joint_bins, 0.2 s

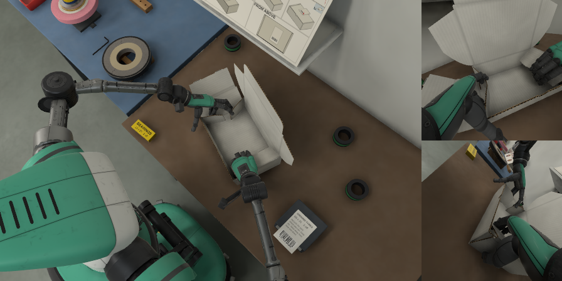R joints 58 55 -66 118 65 -49 -17, 466 -85 28, 21 -2 -98, 33 94 5, 59, tips 16 19 125, 21 94 125, 4 91 126, -12 90 121, -28 104 103. L joints 80 62 -89 105 89 -31 25, 521 125 52, -14 -46 -88, -93 36 -4, 96, tips 15 29 113, 24 -123 113, 2 -123 115, -11 -45 113, -26 -52 107. Torso joints 221. Base. Camera 235 -327 1183, 19 33 -92, 71 -70 -11

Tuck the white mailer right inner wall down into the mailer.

122 130 127 142 88 129 151 116 128 128 128 128 128 128 128 128 128 128 128 128 128 128 128 131 127 128 128 127 119 138 255 128 128 128 128 128 128 128 129 129 128 130 127 128 128 128 128 128 128 128
